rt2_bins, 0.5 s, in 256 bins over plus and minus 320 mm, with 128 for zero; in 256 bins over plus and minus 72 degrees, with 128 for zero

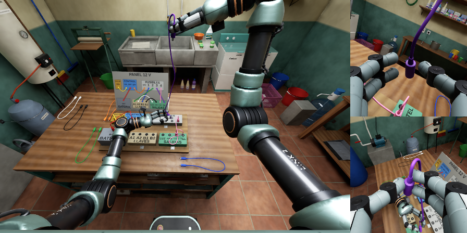R 584 -1 639, 28 87 -40, 94 -33 -6, 5, tips 0 -12 145, 12 9 146, -12 11 147. L 609 44 224, 31 -95 0, -90 -29 33, 26, tips 0 22 145, 12 -22 146, -12 -21 147. Base. Head 0 48. Camera 134 -1 746, 67 0 -74, 0 -100 0

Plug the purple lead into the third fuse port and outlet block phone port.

0 128 128 128 128 128 128 255 128 128 128 128 128 128 128 128 128 128 128 128 128 128 128 234 128 125 128 128 131 128 128 131 128 128 128 128 128 128
